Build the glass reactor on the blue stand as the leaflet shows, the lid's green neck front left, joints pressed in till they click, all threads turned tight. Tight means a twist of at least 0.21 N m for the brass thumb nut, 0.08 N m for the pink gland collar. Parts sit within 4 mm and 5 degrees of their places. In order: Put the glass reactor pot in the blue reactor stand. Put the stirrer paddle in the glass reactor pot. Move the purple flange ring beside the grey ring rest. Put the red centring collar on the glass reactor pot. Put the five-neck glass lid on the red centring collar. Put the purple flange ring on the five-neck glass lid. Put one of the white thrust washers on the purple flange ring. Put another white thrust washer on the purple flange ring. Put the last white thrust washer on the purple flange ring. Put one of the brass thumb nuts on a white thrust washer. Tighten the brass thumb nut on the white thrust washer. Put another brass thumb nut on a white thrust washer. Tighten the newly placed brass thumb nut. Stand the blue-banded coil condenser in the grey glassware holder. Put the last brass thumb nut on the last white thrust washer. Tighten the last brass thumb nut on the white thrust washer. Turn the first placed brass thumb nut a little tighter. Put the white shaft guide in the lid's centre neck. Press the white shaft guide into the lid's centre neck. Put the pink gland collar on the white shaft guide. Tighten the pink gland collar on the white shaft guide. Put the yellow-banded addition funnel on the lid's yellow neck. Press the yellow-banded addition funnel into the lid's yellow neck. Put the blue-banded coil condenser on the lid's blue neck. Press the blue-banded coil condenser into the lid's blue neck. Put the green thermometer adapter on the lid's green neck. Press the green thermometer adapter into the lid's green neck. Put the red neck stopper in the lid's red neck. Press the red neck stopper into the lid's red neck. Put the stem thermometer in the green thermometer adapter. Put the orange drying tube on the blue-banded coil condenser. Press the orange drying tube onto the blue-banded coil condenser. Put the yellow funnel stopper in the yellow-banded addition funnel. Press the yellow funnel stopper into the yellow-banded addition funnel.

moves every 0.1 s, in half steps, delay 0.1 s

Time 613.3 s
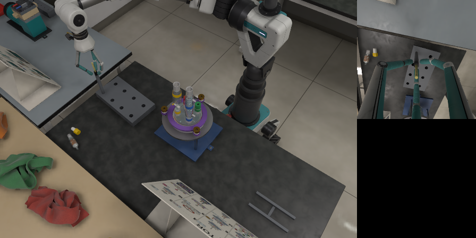C555 R399736481501600500585499553023t500482699i516509699m485509699e456673550

hold
Rt500503500i498499500m502499500
Rt500505500i496498500m504498500
hold
Rt500505500i496498500m504498500
Rt500505500i496498500m504498500
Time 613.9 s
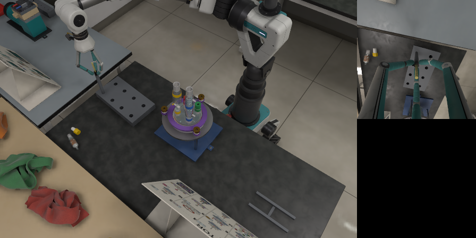C555 R399736481501600499585499553014t500487699i512507699m488507699e456673550

Rt500505500i496498500m504497500
Rt500502499i497498499m503498499
Rt500508496i489493495m511493495
Rt500514494i482489491m518489491
Rt500517493i480488490m520488490
Rt500516494
